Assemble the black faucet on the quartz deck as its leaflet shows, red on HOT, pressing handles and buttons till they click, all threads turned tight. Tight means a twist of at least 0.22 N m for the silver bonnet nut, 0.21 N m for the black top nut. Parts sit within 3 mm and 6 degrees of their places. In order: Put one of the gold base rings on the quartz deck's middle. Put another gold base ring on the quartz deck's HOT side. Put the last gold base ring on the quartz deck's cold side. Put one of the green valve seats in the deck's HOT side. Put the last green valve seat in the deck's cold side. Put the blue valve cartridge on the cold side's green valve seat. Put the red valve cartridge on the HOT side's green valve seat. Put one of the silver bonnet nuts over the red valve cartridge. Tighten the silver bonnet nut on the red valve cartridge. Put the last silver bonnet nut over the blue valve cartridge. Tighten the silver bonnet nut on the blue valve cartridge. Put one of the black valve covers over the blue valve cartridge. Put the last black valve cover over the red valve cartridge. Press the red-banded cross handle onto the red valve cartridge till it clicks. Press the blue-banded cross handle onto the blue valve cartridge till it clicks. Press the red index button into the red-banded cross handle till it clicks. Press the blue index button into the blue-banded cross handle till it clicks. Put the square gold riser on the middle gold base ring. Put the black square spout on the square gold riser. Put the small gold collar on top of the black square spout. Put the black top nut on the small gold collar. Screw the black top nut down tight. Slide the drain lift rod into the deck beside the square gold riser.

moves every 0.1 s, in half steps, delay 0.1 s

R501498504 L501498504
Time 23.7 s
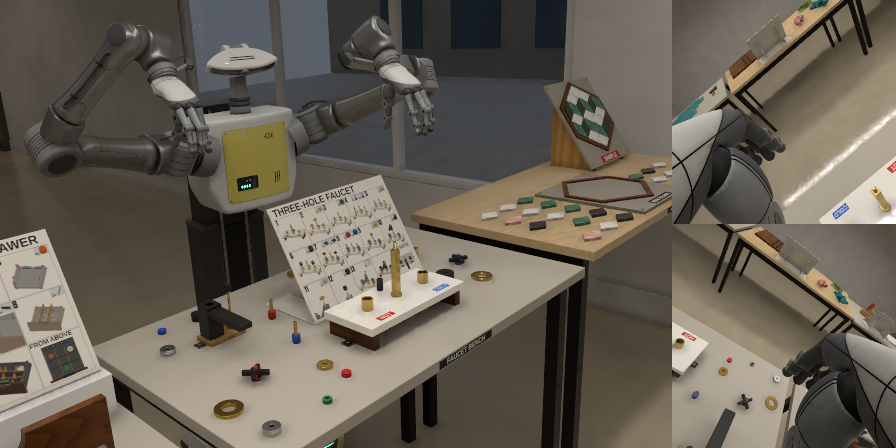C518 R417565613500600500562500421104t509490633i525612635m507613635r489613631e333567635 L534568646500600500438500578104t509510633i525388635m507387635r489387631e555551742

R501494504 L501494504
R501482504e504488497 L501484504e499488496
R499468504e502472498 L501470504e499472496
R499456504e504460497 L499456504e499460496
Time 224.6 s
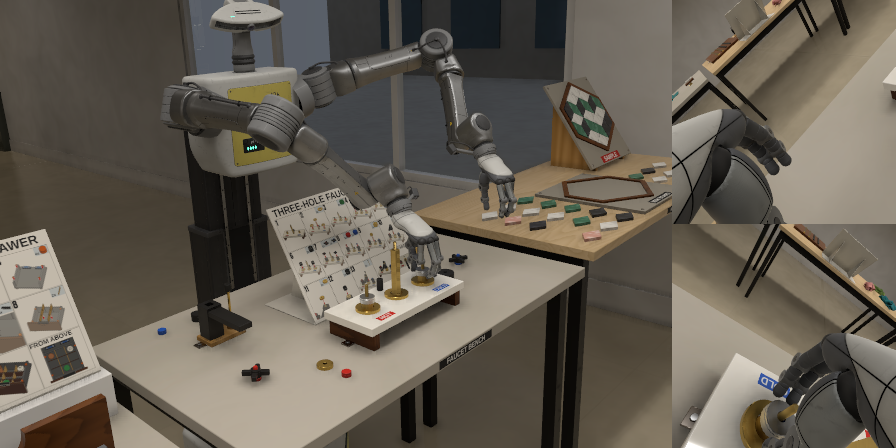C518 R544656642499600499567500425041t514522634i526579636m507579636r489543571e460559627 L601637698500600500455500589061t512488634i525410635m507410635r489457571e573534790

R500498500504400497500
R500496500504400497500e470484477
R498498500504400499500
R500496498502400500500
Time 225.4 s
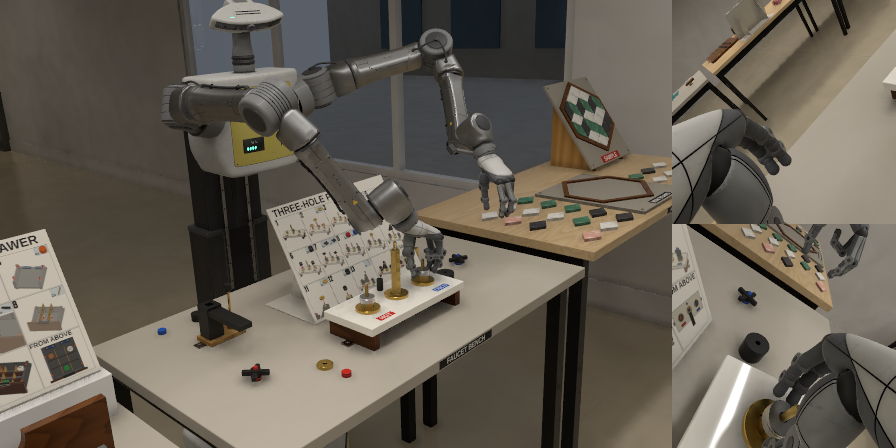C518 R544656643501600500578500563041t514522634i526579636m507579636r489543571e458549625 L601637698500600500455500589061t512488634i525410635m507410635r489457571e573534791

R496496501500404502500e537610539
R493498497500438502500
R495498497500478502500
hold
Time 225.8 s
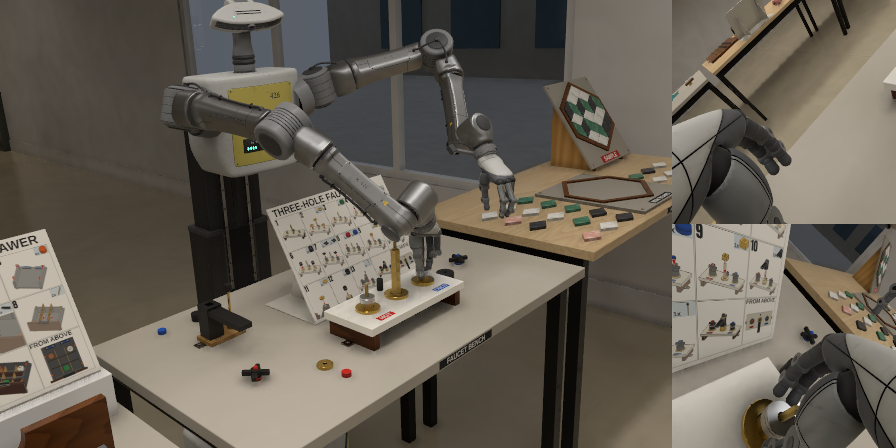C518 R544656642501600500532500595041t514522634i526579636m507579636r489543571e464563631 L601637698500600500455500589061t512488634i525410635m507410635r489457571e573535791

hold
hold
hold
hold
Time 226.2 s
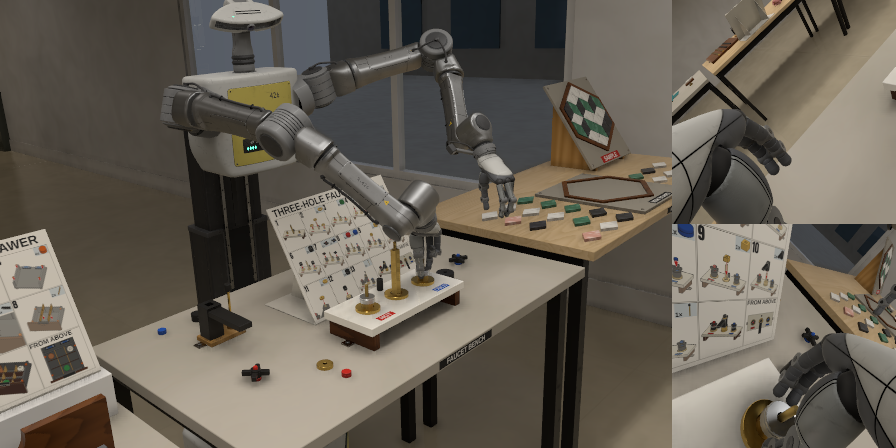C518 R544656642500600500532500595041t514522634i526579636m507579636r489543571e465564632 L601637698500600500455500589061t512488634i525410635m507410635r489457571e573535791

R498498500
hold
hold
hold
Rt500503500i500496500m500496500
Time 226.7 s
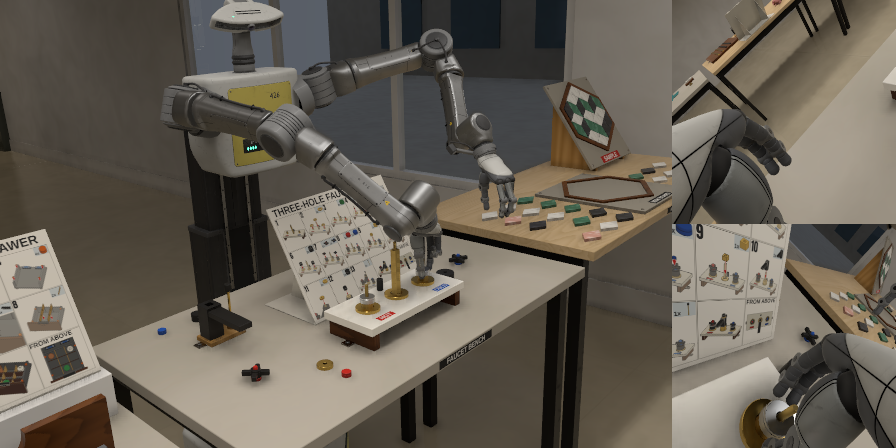C518 R544656642500600500532500595041t514522634i526579636m507579636r489543571e465565633 L601637698500600500455500589061t512488634i525410635m507410635r489457571e573534791

R494498499t501505500i500494500m500495500e498520500
Rm500495500
Rt501504500i500494500m500495500
Rt500499500i500494500m500495500
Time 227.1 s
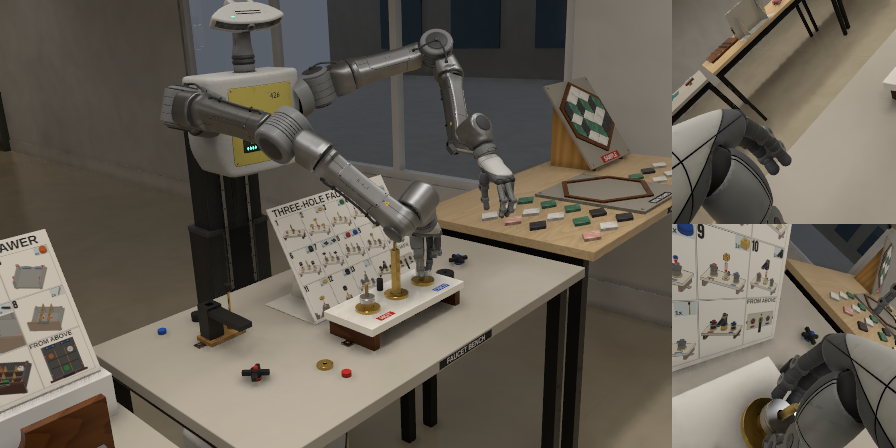C518 R544656642500600500532500595032t514526634i526573636m507574636r489543571e464566632 L601637698500600500455500589061t512488634i525410635m507410635r489457571e573534791

Ri500494500m500495500
Rt500501500i499498500m500499500
Rt502519496i498493497m500494497r500500498
Rt504534489i497486495m499487494r500500497
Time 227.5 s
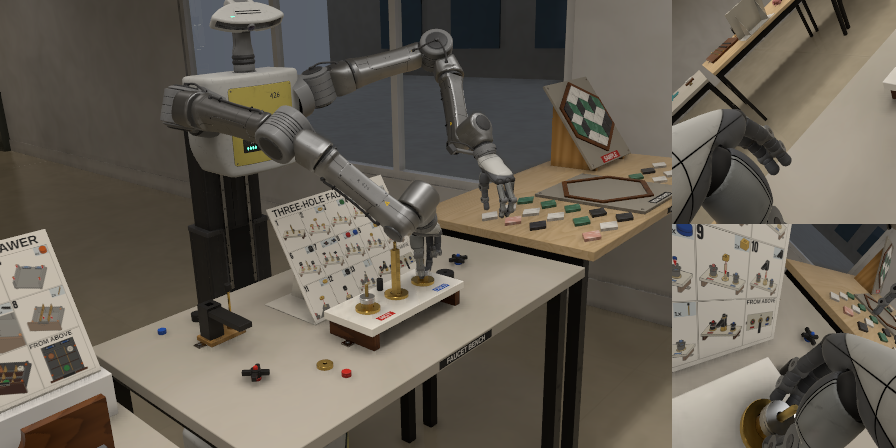C518 R544656642500600500532500595030t514524634i526570636m507571636r489543571e464566632 L601637698500600500455500589061t512488634i525410635m507410635r489457571e573535791

Rt505543482i497479492m499482491r500500497
Rt505540483r500500497
R496496503500508500500t505540483i497477492m500481492r500500497
R496498503498542500500t504540483m500481492r500500497e468492467
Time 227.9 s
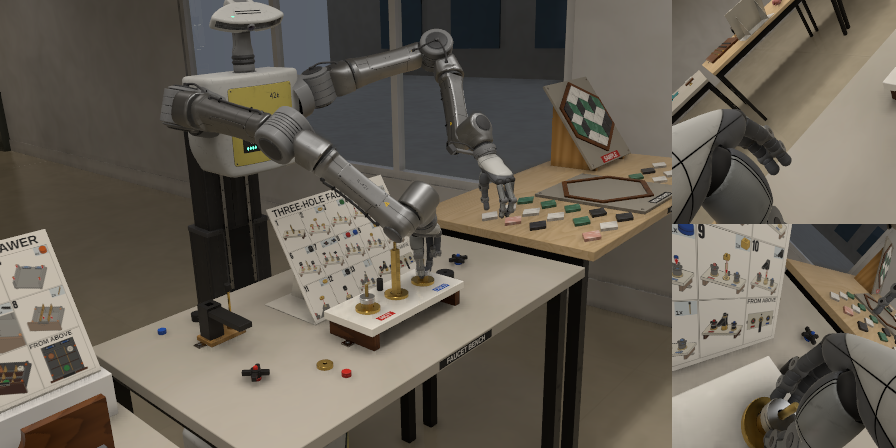C518 R544656642500600500533500594025t515529634i526570635m506570635r489544567e464566632 L601637698500600500455500589061t512488634i525410635m507410635r489457571e573535791

R496498501500580500500t504540483i496478492r500500497
R496496501502598498500t505541482m499482492r500501497
R496496501500600498500t505541482r500501497
R498496500500602498500t505541482r500501497
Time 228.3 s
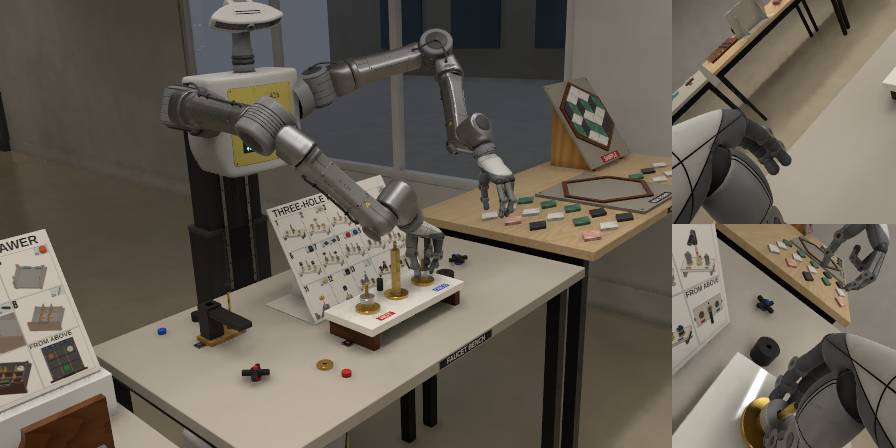C518 R544656642500600500579501561025t515528634i527569635m506569635r489544564e455559623 L600637698500600500455500589061t512488634i525410635m507410635r489457571e573534791

R498496502500602498500t505541482
R498496502500600498500t505541482m500483492r500501498
R500496500500600498500t505541482e544460544
R500496498500602498500t504541482r499502499e536496533
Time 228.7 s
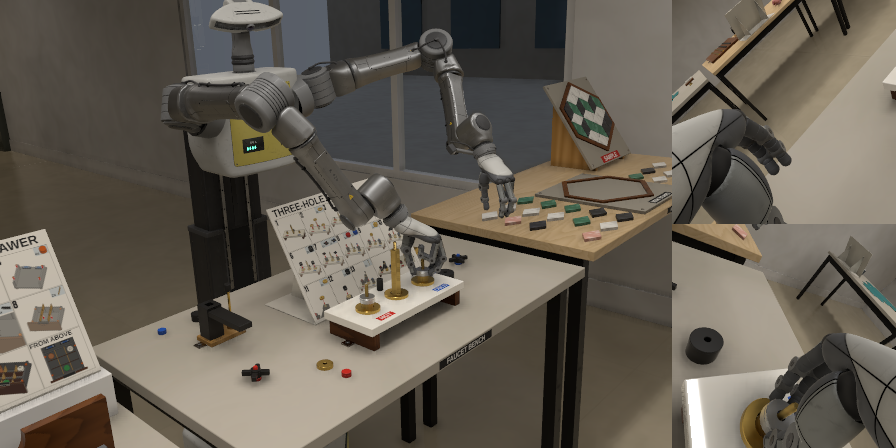C518 R544656642500600501599500490025t515528634i527569635m506568635r489545561e456546624 L601637698500600500455500589061t512488634i525410635m507410635r489457571e573535791

R500496498498602500500t505541482m500484493e526530520
R498496498498602502500t505542482
R496496499498602502500t505542482
R498496498496602501500t505542482
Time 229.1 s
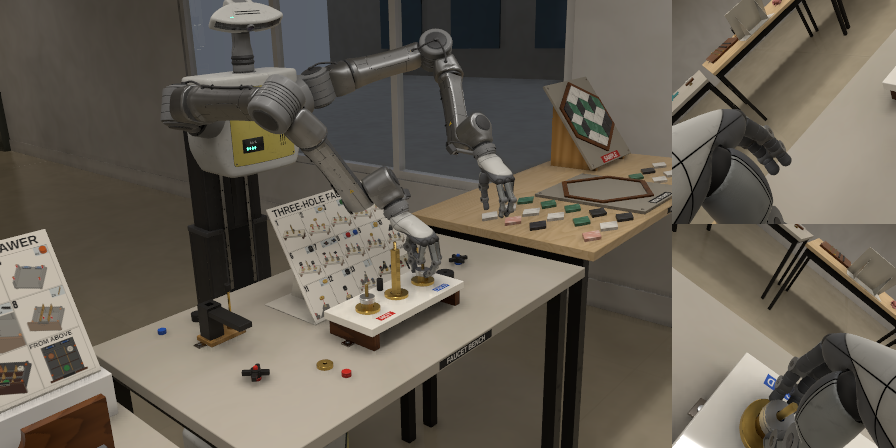C518 R544656641500600502565501424025t515527634i527568635m506568635r488547560e462548630 L601637698500600500455500589061t512488634i525410635m507410635r489457571e573535791

R498496498496602501500t505542482e547550553
R498496498498602500500t505542482
R498496498498600502500t505542482
R498496498498600502500t505542482
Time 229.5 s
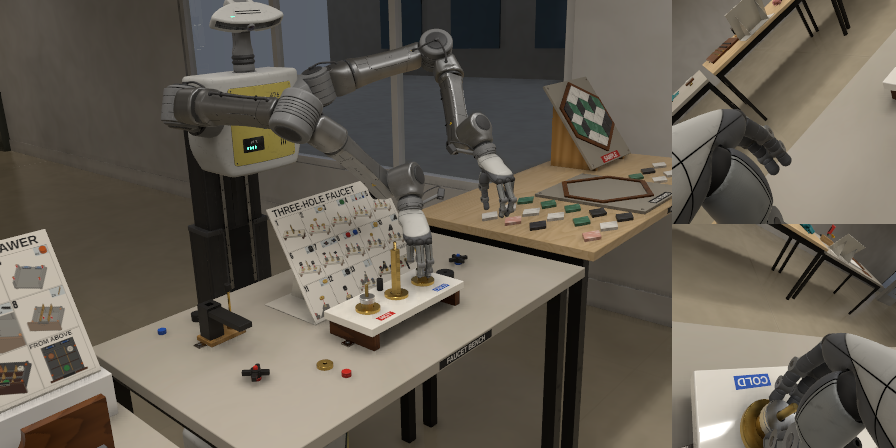C518 R543656642501600501494501400025t515527634i527568635m506568635r488547560e471557640 L601637698500600500455500589061t512488634i525410635m507410635r489457571e573535791

R498496498498602500500t505542482
R498496498498596500500t505542482
R498496498498590500500t505542482e529576591
R496496499498562500500t505542482
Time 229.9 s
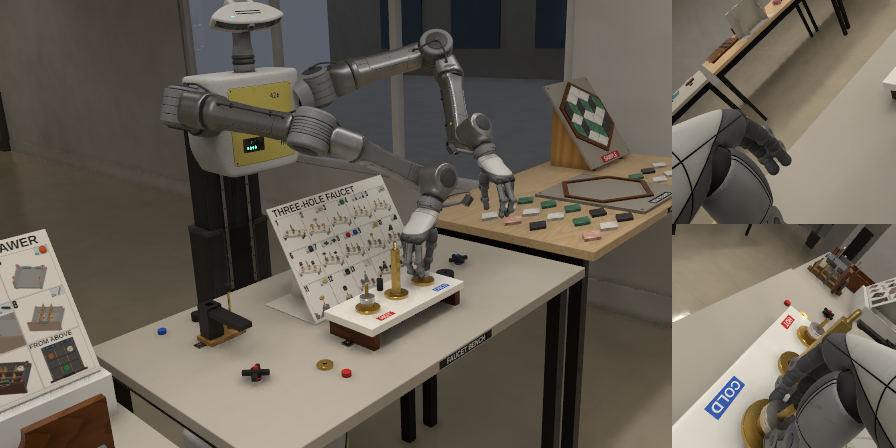C518 R543656642500600501429500429025t515528634i527569635m506569635r488547560e479569654 L601637698500600500455500589061t512488634i525410635m507410635r489457571e573535791

R493496497498528500500t504541482
Rt504541482
Rt504541482
Rt503537486i496481493m500485493
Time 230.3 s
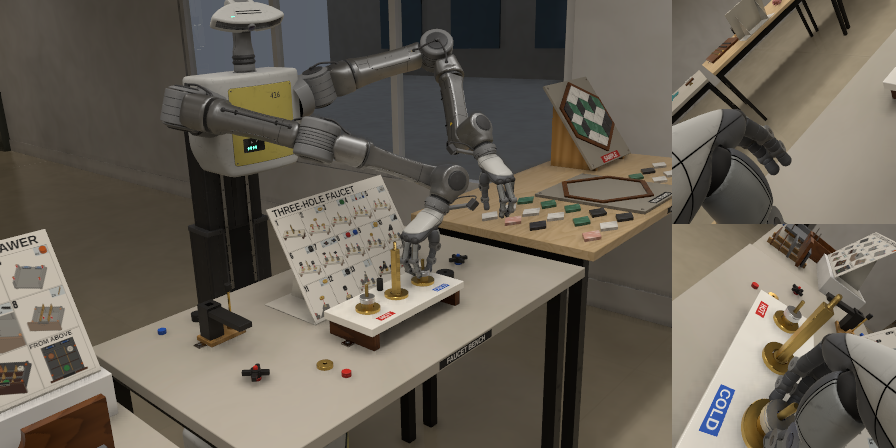C518 R543656642499600500417500445025t515528634i527569635m506569635r488547560e481576662 L601637698500600500455500589061t512488634i525410635m507410635r489457571e573534791

Rt501518495i498491497m500493497
Rt500500499i500501500m499500500
Rt500499500m500501500
hold
Rt500501500i500501500m500501500
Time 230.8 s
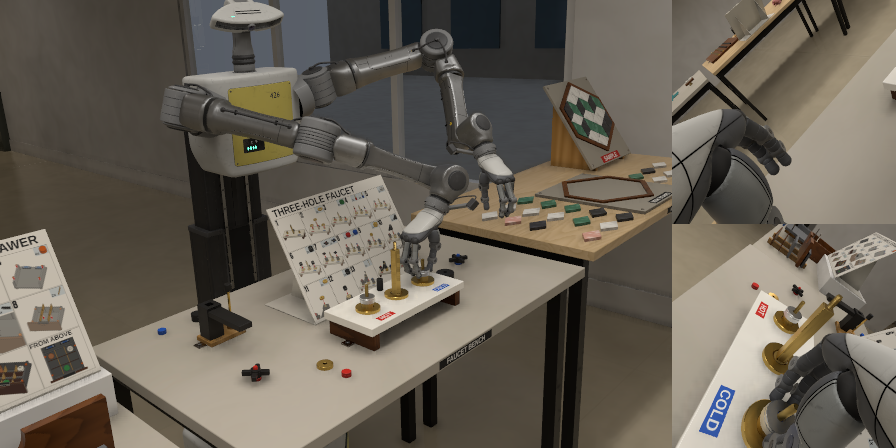C518 R543656642500600500417500445029t514525634i527571636m506570635r488547560e482576662 L601637698500600500455500589061t512488634i525410635m507410635r489457571e573534791

Rt500500499i500502500m500501500
Rt500497500i500506500m500505500r500499502
Rt499495500i499508500m501510500r500498505
Rm501508500r500499506
R494498501t500499500m500504500r501499506
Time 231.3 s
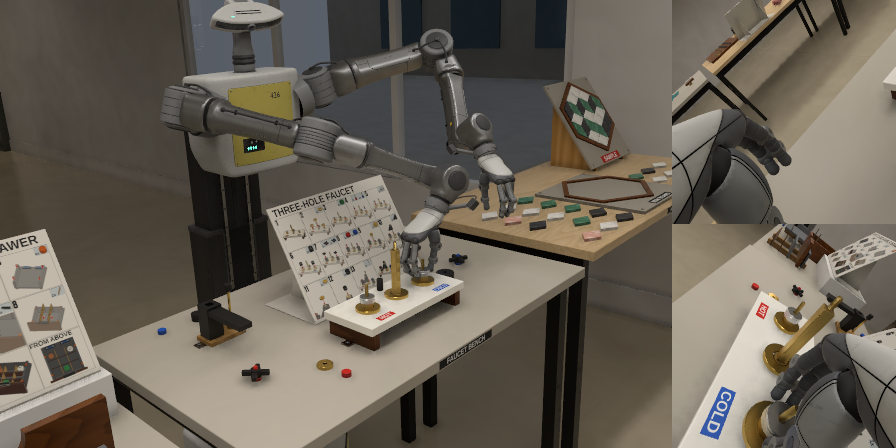C518 R543656641500600500417499445037t514522634i527576636m506576635r489546562e481576662 L601637698500600500455500589061t512488634i525410635m507410635r489457571e573534791

Rt500501500r501499505
Rt500502500m500499500r500498505
R494498501500474500500r500499503
R494498499500438500500e473484432
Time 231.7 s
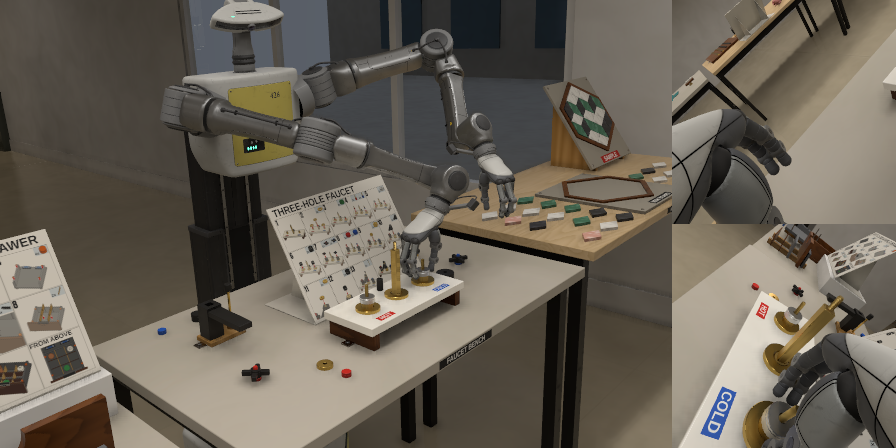C518 R544656641500600500417499445042t514521634i526579636m507580635r489544569e482576662 L601637698500600500455500589061t512488634i525410635m507410635r489457571e573534791

R496496499502416500500r500500501
R496496501502406500500
R498498500502400498500
R498498502502400498500e459460434
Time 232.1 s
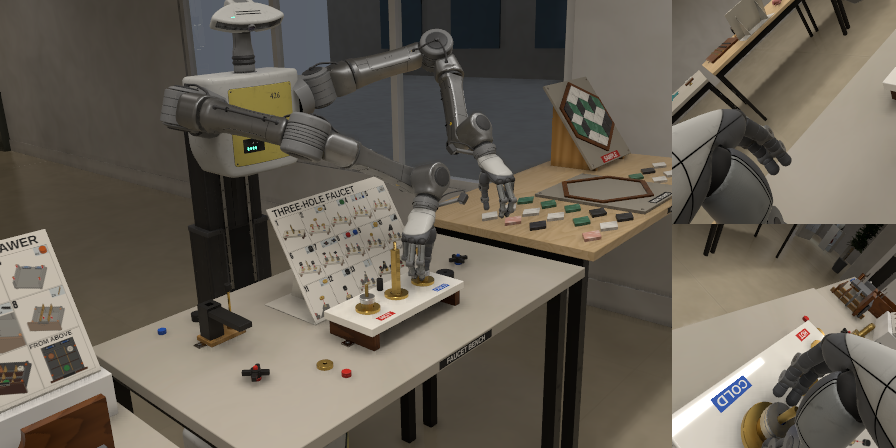C518 R543656641499600499460499408041t514522634i526579636m507579635r489543571e474570646 L601637698500600500455500589061t512488634i525410635m507410635r489457571e573534791

R498498502502400500500
R498498500502400500500e456466442
R498498498502400500500
R498498500502400498500e447478446
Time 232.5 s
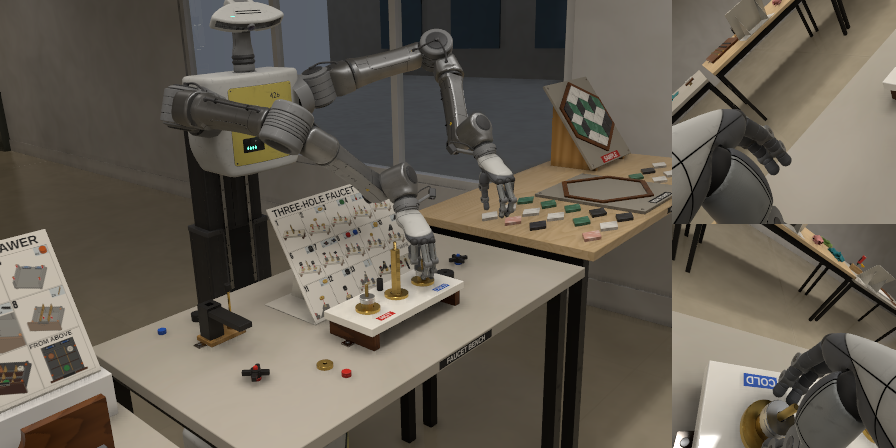C518 R544656641499600499534500406041t514522634i526579636m507579635r489543571e465561632 L601637698500600500455500589061t512488634i525410635m507410635r489457571e573535791

R498496500502400498500
R498498500502398500500
R498498500504398499500e460486468
R500498500504400497500
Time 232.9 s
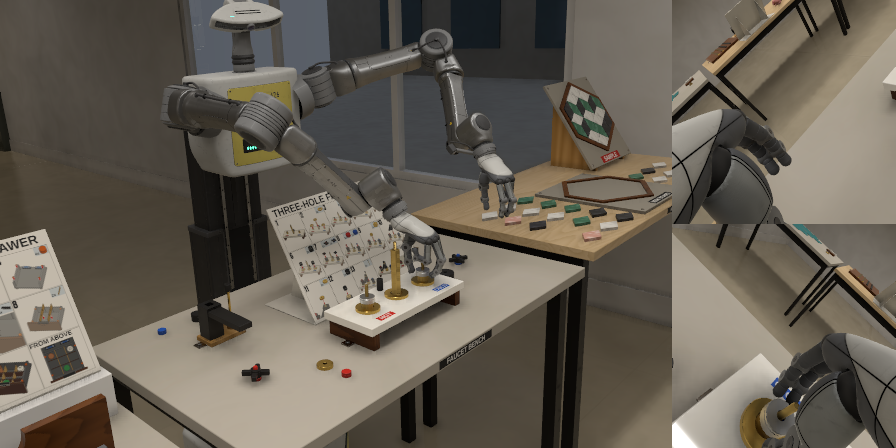C518 R544656642499600499590500456041t514522634i526579636m507579635r489543571e454556621 L601637698500600500455500589061t512488634i525410635m507410635r489457571e573534791

R500496498504400497500
R498496500502400500500
R500494500502400500500e550482543
R500494500502400500500
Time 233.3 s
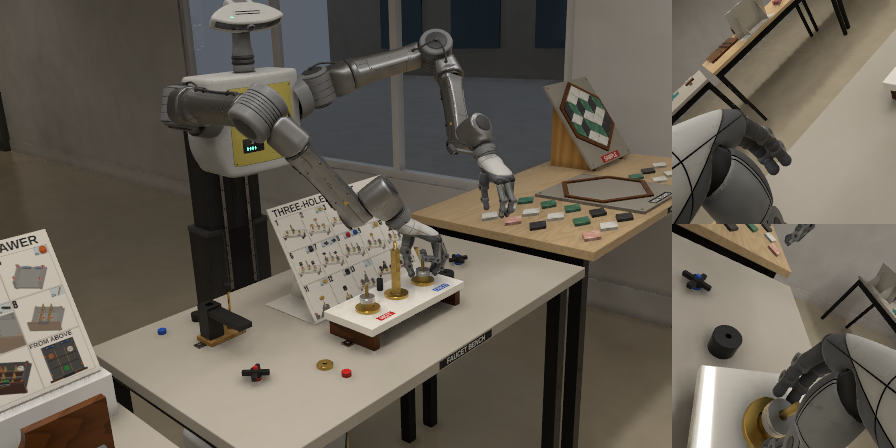C518 R544657642499600499596501530041t514522634i526579636m507579635r489543571e454550622 L601637698500600500455500589061t512488634i525410635m507410635r489457571e573535791

R498496498502400500500e544558535
R500494500502400500500e536598537
R493498497500420502500e534604537
R493498497501460504500
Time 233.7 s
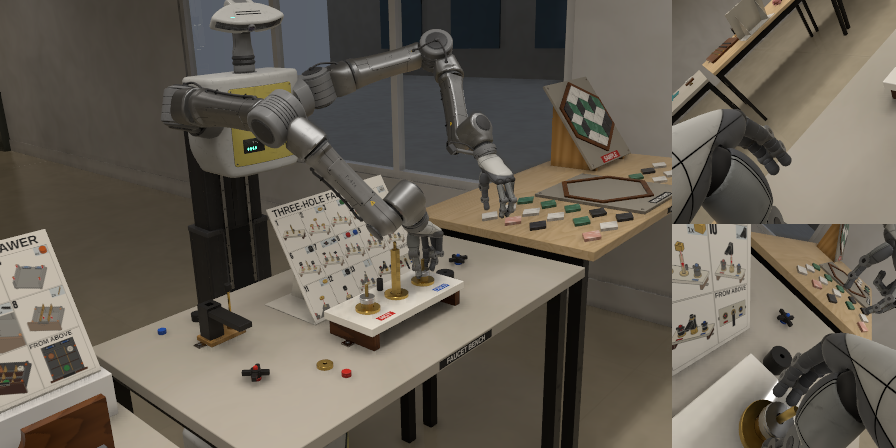C518 R544656643502600500548500587041t514522634i526579636m507579635r489543571e462559629 L601637698500600500455500589061t512488634i525410635m507410635r489457571e573535791

hold
hold
R496496501500500500500
R496498501
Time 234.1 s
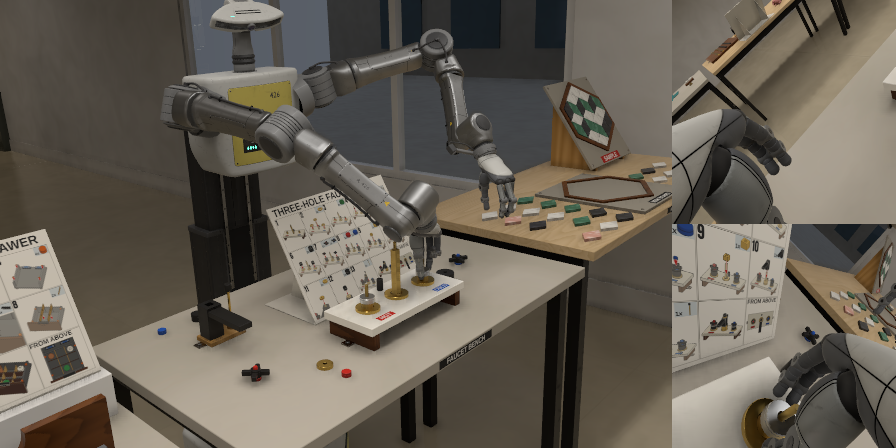C518 R544656642500600500532500595041t514522634i526579636m507579635r489543571e464565632 L601637698500600500455500589061t512488634i525410635m507410635r489457571e573534791

Rt500503500i499496500m500497500
Rt501505500i499494500m500495500
Ri500494500m500495500e503518504
Rt501504500i500494500m500495500
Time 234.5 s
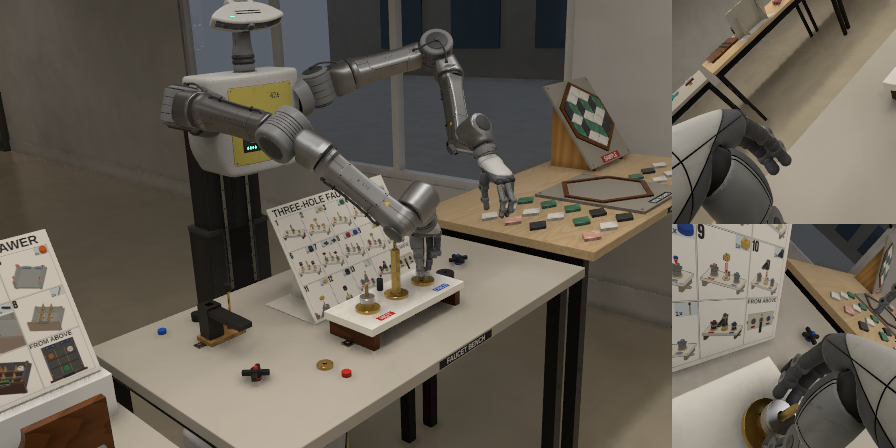C518 R544656642500600500532500595036t514524634i525576636m507577635r489543571e464566632 L601637698500600500455500589061t512488634i525410635m507410635r489457571e573534791

Rt500499500i500494500m500495500
R496498503i500494500m500495500
Rt500506499i500496499m500497499
Rt502524494i499490497m499492496r500500498
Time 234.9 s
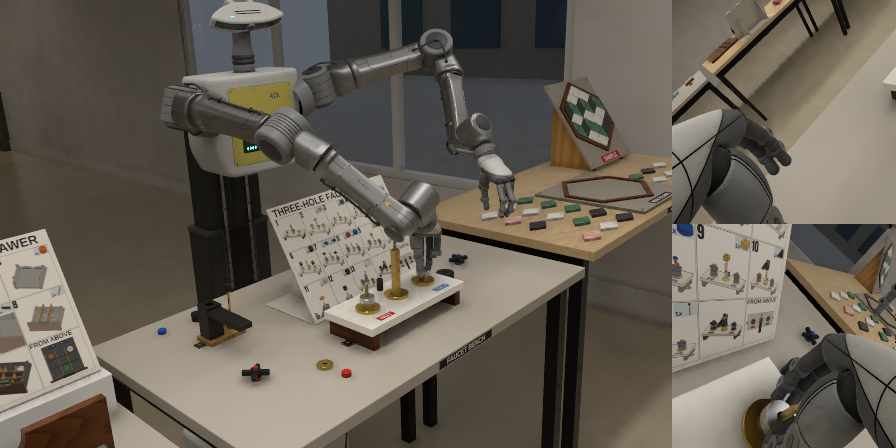C518 R544656642500600500532500595031t514524634i526570636m507571636r489543571e464566632 L601637698500600500455500589061t512488634i525410635m507410635r489457571e573534791

R496498499t504539487i497484494m499486493r500500497
Rt505543482i497480492m499482492r500500497
R496498501500520500500t505542482i496478491m500482492r500500497
R498498502500558500500t505541482m500481492r500500497
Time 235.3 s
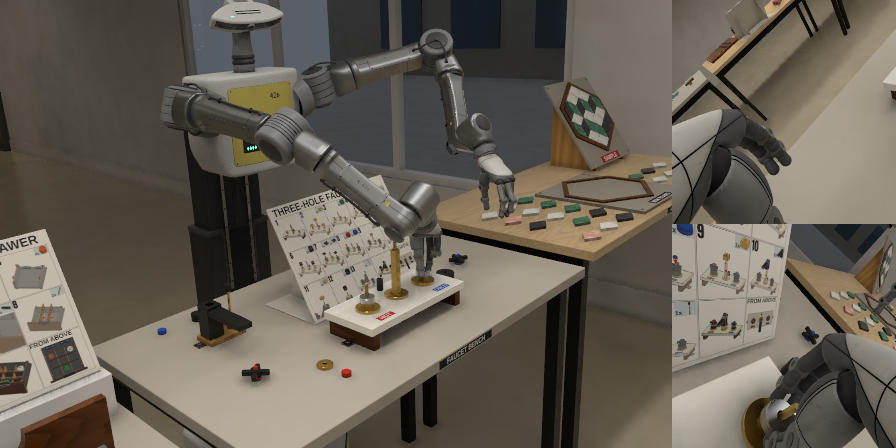C518 R544656642500600500532500595026t515528634i526570636m506570634r489544569e464567632 L601637698500600500455500589061t512488634i525410635m507410635r489457571e573534791

R498498500500588498500t505541482r500500497
R498498500500600498500t505541482m499482492r500501497
R498498500500600498500t505542482r500501497
R498496500500600498500t505542482r500501497
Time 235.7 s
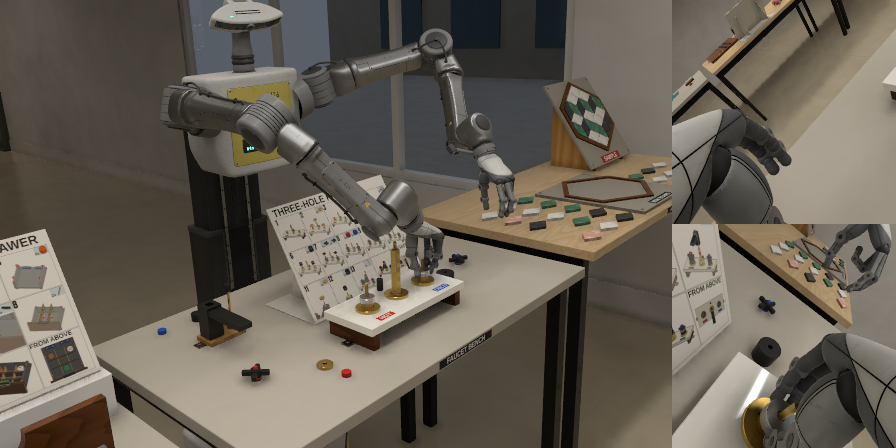C518 R544656642499600500579501562025t515528634i526569635m507569635r489544565e455556623 L600637698500600500455500589061t512488634i525410635m507410635r489457571e573534791

R500496500500602498500t505542482r500501497
R500496500500602498500t505542482
R500496500500600498500t505542482i497479492r500501498e536478535
R500496498498600498500t505542482r500501499e530516525
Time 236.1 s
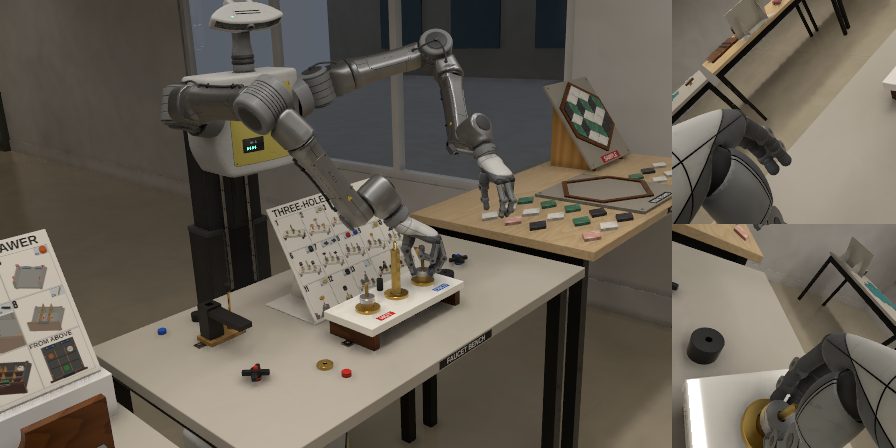C518 R544656642500600501600500491025t515527634i526569635m507569635r489545561e456546624 L601637698500600500455500589061t512488634i525410635m507410635r489457571e573535791

R498496498498600500500t505542482r500501499
R498498498498600502500t505542482
R498498498496600503500t505542482e556518560
R498496498496602501500t505542482m499483493e549538555
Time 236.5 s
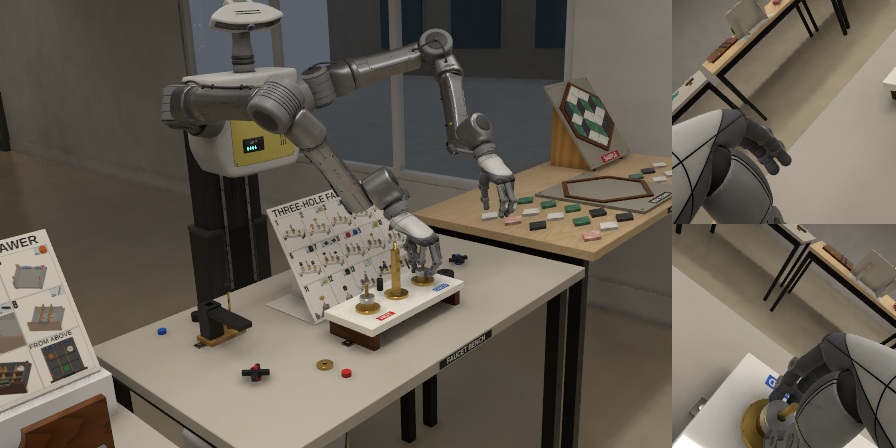C518 R544657642500600501566501425025t515527634i527568635m507569634r489546560e463549631 L601637698500600500455500589061t512488634i525410635m507410635r489457571e573535791

R498496498498602500500t505542482
R498496498498602500500t505542481
R498498498498602502500t505542482
R496496499498600502500t505542482
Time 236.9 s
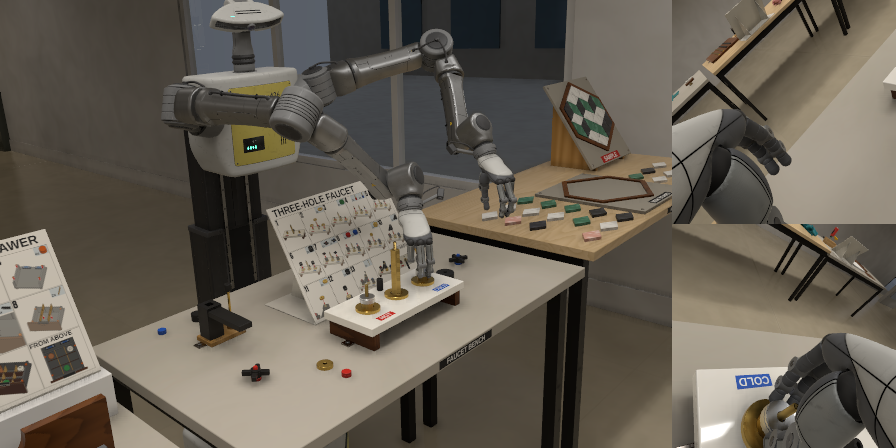C518 R544657642501600501496501400025t515527634i527568635m507569635r489546560e473557641 L601637698500600500455500589061t512488634i525410635m507410635r489457571e573534791

R496496499498598500500t505542482
R498496500498594498500t505542482e531586578
R496496501498582500500t505542482
R494498499500548500500t505541482i495479492m499480491
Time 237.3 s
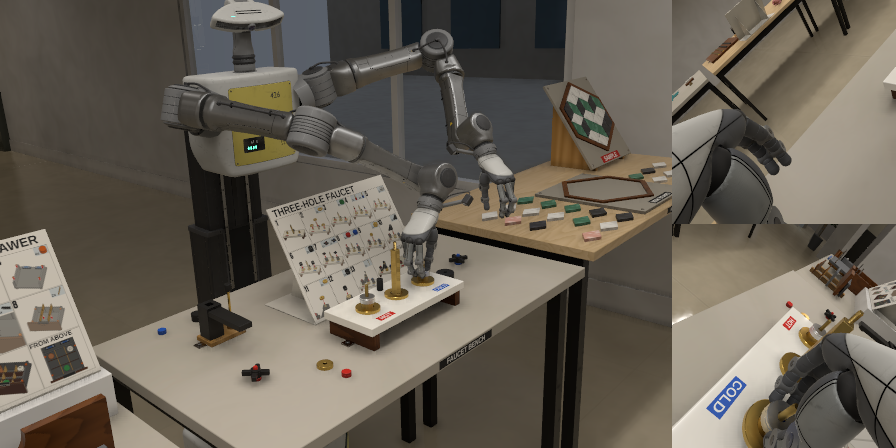C518 R544656642500600500430500428025t515528634i527568635m506570636r489546560e479571655 L601637698500600500455500589061t512488634i525410635m507410635r489457571e573534791

R494498499500516500500t505541482m499481491
Rt505541482
Rt505541482
Rt503530490i498484495m501487495
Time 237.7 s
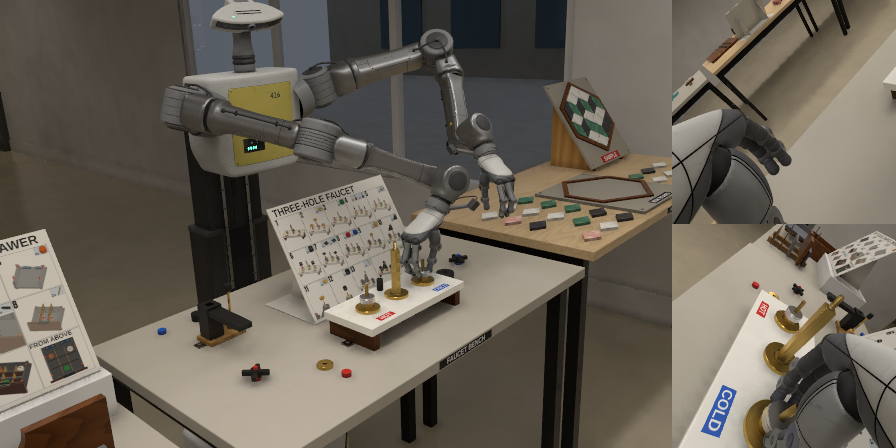C518 R544657642500600500416500445025t515528634i525569635m505570635r489546560e482577662 L601637698500600500455500589061t512488634i525410635m507410635r489457571e573534791

Rt501509498i500495499m500496499
Rt500499500i500501500m500501500
hold
Ri499501500m500501500
Rt500500499i500501500m500501500
Rt500498500i500503500m500503500
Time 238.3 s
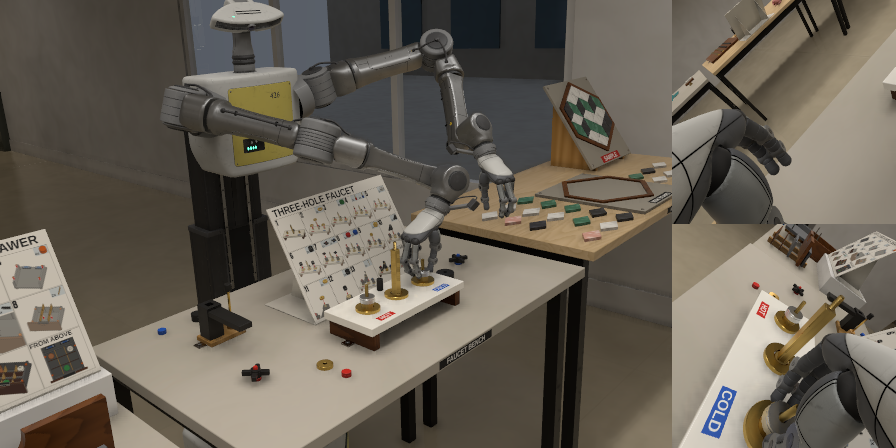C518 R544657641500600500416500445030t514525634i525571636m505572636r489546560e482577662 L601637698500600500455500589061t512488634i525410635m507410635r489457571e573534791

Rt499495500i500508500m500507500r500499504
Rt499495500i500508500m501508500r500497507
Rt500498500m501505500r500497507
Rm501501500r500499506
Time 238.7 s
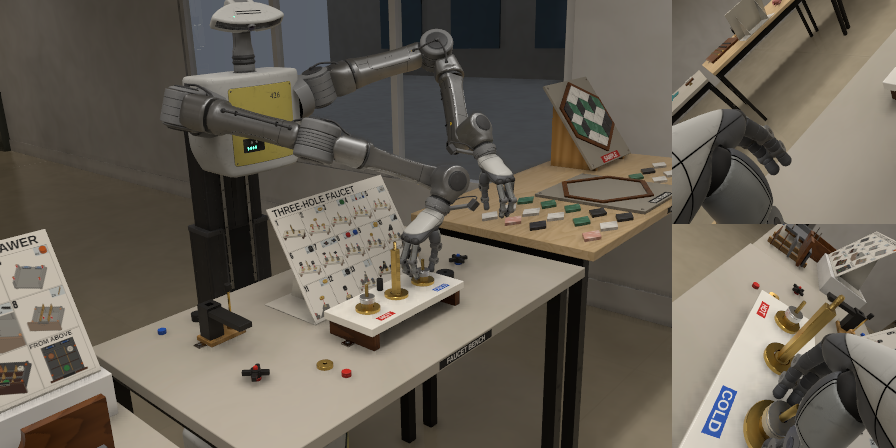C518 R544657641500600500416500445042t514521634i526578636m506579636r489544565e482577662 L601637698500600500455500589061t512488634i525410635m507410635r489457571e573534791

Rr500500504
R494496501500492500500t500501500r500500503
R494496501500460500500m501500500r500500502e483490456
R494498499500428498500
